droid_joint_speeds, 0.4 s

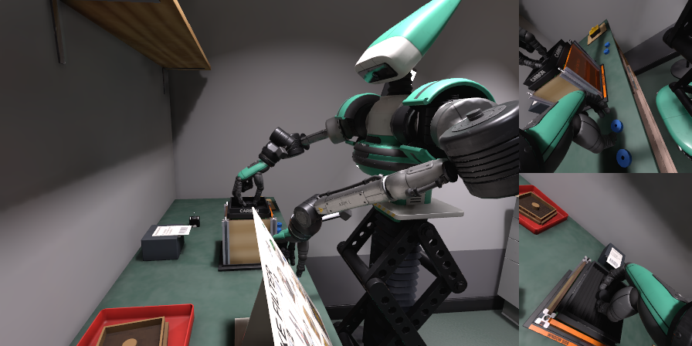R joints 65 35 -73 119 35 -93 73, 444 -40 182, 0 -2 -100, 100 1 0, 18, tips 15 31 124, 23 64 125, 6 65 125, -11 43 56, -22 42 51. L joints 89 65 -121 122 86 -28 -25, 333 130 55, 0 0 -100, -26 96 0, 37, tips 15 -21 124, 24 -73 125, 6 -73 125, -10 -40 66, -21 -39 60. Torso joints 366. Base. Camera 479 788 450, -8 -98 -21, -100 8 0

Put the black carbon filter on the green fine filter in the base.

[-0.03, 0.00, -0.02, -0.02, -0.04, 0.03, 0.00, 0.96, 0.000, 0.000, 0.000, 0.000, 0.000, 0.000, 0.000, 0.000, 0.000, 0.000, 0.000, 0.000, 0.000, 0.000, 0.000, 0.00, 0.00, 0.00, 0.00, 0.00, 0.00, 0.00, 0.61, 0.000, 0.000, 0.000, 0.000, 0.000, 0.000, 0.000, 0.000, 0.000, 0.000, 0.000, 0.000, 0.000, 0.000, 0.000, 0.000, 0.000, 0.000, 0.000]
